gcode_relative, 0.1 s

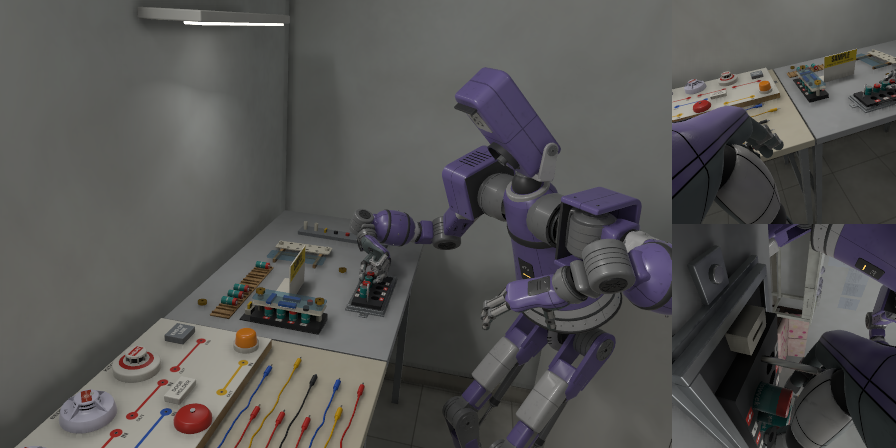R 337 -310 866, 68 55 -48, -62 79 2, 16, tips 15 26 125, 15 68 125, 6 44 65, -10 43 58. L 361 297 1062, -27 -32 -91, -76 65 0, 96, tips 15 12 123, 21 -106 124, 4 -106 125, -13 -107 122. Base. Camera 1104 975 1582, -42 -84 -35, -90 43 5

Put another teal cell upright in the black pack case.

T1 G91 G1 X0.0 Y0.0 Z0.0 A0.0 B0.0 C0.0 S15.1
T1 M100 (middle) 0.0 -1.0 -0.6
T1 M100 (ring) 0.0 -0.9 2.0
